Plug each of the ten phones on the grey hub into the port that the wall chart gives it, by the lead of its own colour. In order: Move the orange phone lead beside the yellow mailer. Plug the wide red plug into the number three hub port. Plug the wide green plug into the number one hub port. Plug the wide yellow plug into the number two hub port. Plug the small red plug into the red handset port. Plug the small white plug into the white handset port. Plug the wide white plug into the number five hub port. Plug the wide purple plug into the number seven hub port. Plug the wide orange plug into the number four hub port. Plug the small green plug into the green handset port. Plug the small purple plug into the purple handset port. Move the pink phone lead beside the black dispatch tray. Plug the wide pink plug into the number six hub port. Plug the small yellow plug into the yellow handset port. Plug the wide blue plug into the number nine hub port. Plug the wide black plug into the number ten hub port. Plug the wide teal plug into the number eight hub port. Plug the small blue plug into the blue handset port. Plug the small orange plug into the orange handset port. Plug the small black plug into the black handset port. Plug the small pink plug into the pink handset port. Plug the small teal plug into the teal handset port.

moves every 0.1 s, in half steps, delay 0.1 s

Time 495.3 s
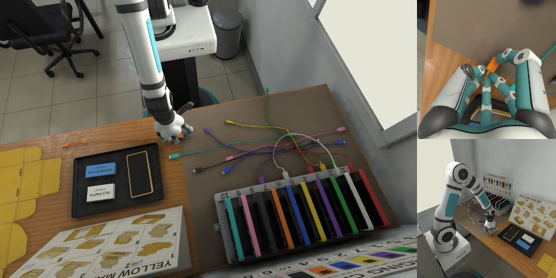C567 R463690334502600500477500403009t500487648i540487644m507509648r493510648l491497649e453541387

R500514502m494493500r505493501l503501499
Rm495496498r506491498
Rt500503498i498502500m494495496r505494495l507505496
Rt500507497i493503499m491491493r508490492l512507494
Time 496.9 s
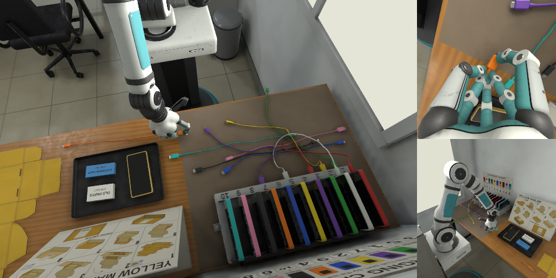C567 R462684334516599501478505403004t500486646i540487646m506503649r496508650l498497649e449539392

Rt500507497i491503498m488489492r509485491l512506493
Rt500508496i490504497m487488490r510484489l514507492
Rm488488491r510484490
Ri490504497
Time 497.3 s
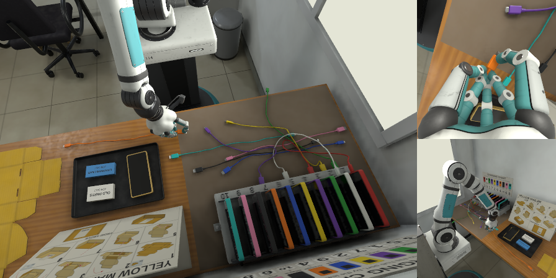C567 R463682334520598501478506403003t500487646i540487646m506502649r496508650l498497649e448538393

hold
Rm487488491r511483490
R498500500
hold
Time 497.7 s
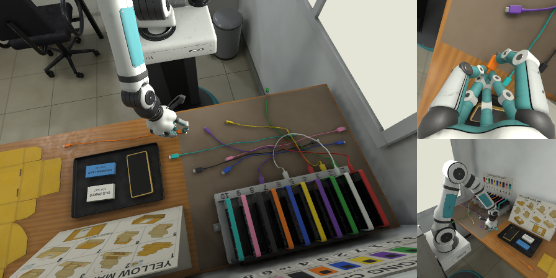C567 R462682334520598501478506403001t500488645i539487646m505502649r496507651l498497649e448538393

R499500502t500505497i492503497m489491492r509486491l511507493
Rt500504498i494502498m490493494r508488492l509506494
hold
R503502503501500498500l509506495
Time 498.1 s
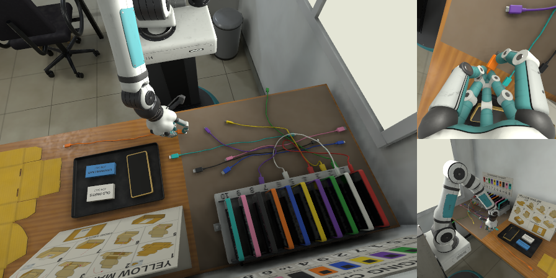C567 R462682334520598501478506403001t500487646i540486646m505501649r496507651l499496648e448538393

R517512510501500494500
R527522516501500489500
R527528518501500489500
R522528513502500491500t500506497i493503498m490492494r509486492l510506494
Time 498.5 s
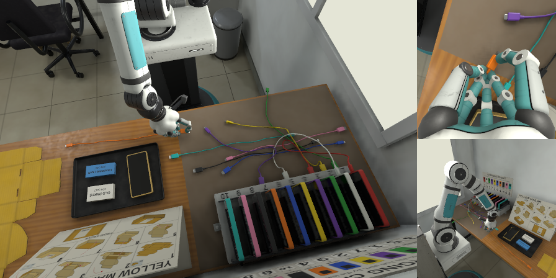C567 R467686336525597502478508403003t500486646i539486646m505502649r496508651l498497649e448540389

R513522511501500494500t500507496i492503498m489491493r510485491l511506493
R506514507t500508496i490504498m488489492r511484490l513507492
R499498502500500500500t500509495i490504497m488489491r511484489l514507491
Rl513508492
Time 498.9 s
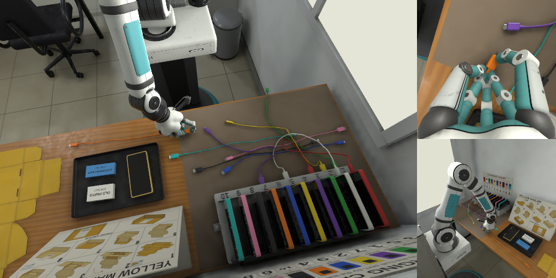C567 R469689338528596502478509403002t500486646i539486646m505501649r496507651l498496649e449541387

hold
Rt500508496r511485490
Ri490504497
Rt500507497i492504498m490493494r509486492l511508493
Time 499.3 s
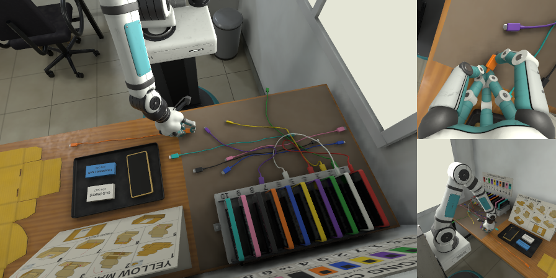C567 R469689338528596503479509403001t500487646i539486646m505499648r496506650l498495649e449541387

R499502502i492504497m489492493l512509492
R499506504500500498500t500508496r510486491
Ri490504497m488491493r510485491l514509492
Rt500509495i489504497m487490492r511485490l515510491
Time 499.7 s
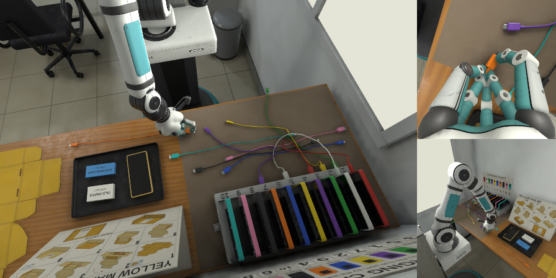C567 R469689338529596503478509403001t500486647i539486646m506500649r497505650l498495649e449541387

hold
hold
R498498500
Ri489505496
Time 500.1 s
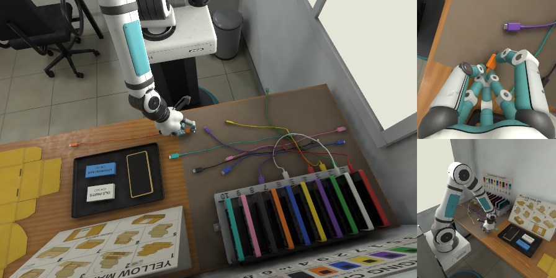C567 R469689338529596502479509403003t500485647i539486647m506500649r497506650l497495649e449541387

Rr511484490
hold
hold
Rt500507496i491504497m490493494r508488493l511507494
Rt500492499i496503498m502509500r496504499l491501500
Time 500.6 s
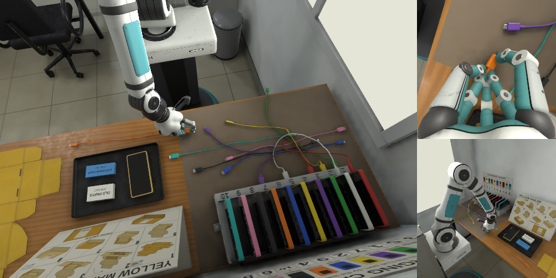C567 R469689338529596503479509403003t500485647i539486646m506500649r496506651l497495649e449541387

Rt500478500i501501500m517530502r481525501l467493502
Rt500474500i503500500m520534498r479529497l462491498
Rt500478501i505499501r478530496l466491498
Rt500488499i503499500m511518496r479527492l472492495
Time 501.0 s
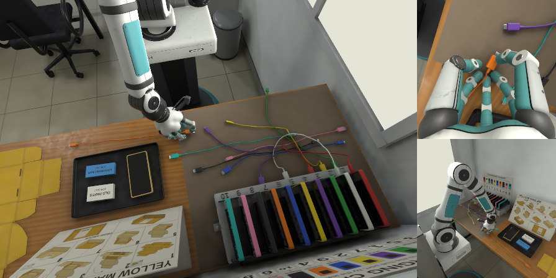C567 R469689338529596503479509403046t500463647i540487646m519524649r485521648l475491648e449541387

Rr483522493l478495496
Rm502504499r487516495l481496497
R499502502t500499500r492510498l485497499
Rr496505501l489498501
